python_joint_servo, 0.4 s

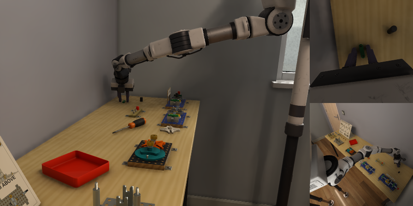R joints -30 76 101 46 69 57 60, 936 -15 16, 18 -41 -89, -92 -39 0, 28. Torso joints 622. Base. Camera 108 1233 350, 45 -87 -23, -89 -46 3
arm.servo_j([-0.530, 1.333, 1.765, 0.806, 1.196, 0.992, 1.042])
arm.gripper.move(0.028)
torso.move(0.622)
base.move(0.000, 0.000, 0.000)

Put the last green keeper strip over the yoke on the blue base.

arm.servo_j([-0.530, 1.332, 1.765, 0.806, 1.196, 0.991, 1.042])
arm.gripper.move(0.000)
